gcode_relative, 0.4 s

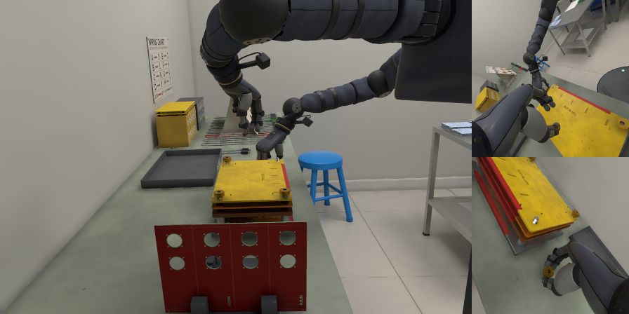R 536 2 30, -1 0 -100, 39 92 -1, 17, tips 15 31 124, 24 64 125, 6 64 125, -10 41 57, -22 41 52. L 419 250 238, 0 0 -100, -17 98 0, 32, tips 15 -23 124, 24 -70 125, 6 -70 125, -10 -40 66, -21 -40 59. Base. Camera -167 980 448, 63 -72 -29, -76 -65 -5

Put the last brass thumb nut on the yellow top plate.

T1 G91 G1 X0.1 Y-0.9 Z11.7 A0.5 B0.0 C0.0 S2.4
T1 M100 (thumb) 0.0 1.2 -0.1
T1 M100 (index) 0.2 -1.0 0.0
T1 M100 (middle) 0.0 -1.0 -0.9
T1 M100 (ring) 0.1 0.8 -1.4
T1 M100 (little) -0.4 1.0 -0.7
T2 G91 G1 X0.0 Y0.0 Z0.0 A0.0 B0.0 C0.0 S32.0
